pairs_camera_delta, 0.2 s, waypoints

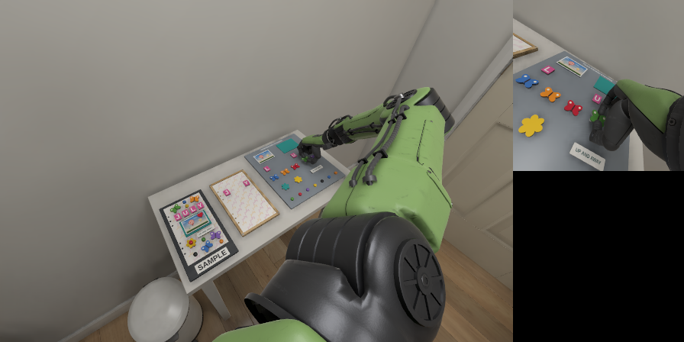R 197 -44 869, -9 72 68, -59 -59 55, 5, tips 18 32 107, 18 60 109, 6 43 67, -10 40 59. Base. Head -51 48. Camera 630, 0 -67 -75

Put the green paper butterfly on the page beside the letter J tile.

position x=+0 y=-2 z=-3 rotation rx=-0.8 ry=-0.8 rz=+0.0 grip=-5 thumb thumb_x=+0 thumb_y=+4 thumb_z=-2 index index_x=+1 index_y=-7 index_z=-3 middle middle_x=+0 middle_y=+0 middle_z=-3 ring ring_x=+0 ring_y=+0 ring_z=-1 | base forward=+0 left=+0 turn_left=+0.0 | head pan=+0.1 tilt=+0.0
